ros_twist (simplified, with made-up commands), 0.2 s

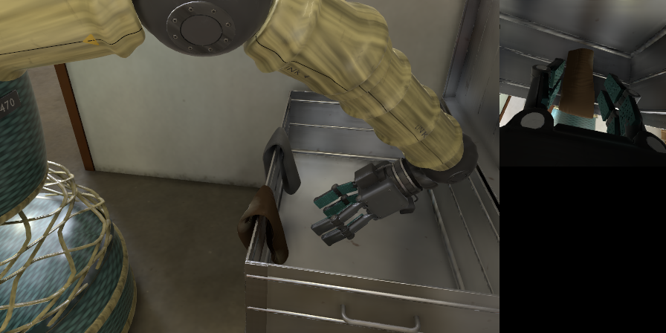R 713 93 372, -73 0 -68, -1 -100 0, 64. Camera 677 -470 858, -16 81 -56, 98 19 -1

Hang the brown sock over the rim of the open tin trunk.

twist: {linear: {x: 0.072, y: -0.002, z: 0.193}, angular: {x: -0.01, y: -0.35, z: 0.00}}
gripper: {position: 0.064}
